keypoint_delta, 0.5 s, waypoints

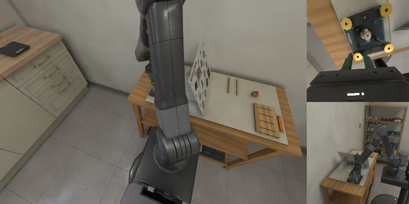R 11 605 568, 0 100 0, 83 0 -55, 32. Base. Camera 728, 0 82 57, 100 0 0

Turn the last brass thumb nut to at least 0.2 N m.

R500500500499500443500500557 B500500500
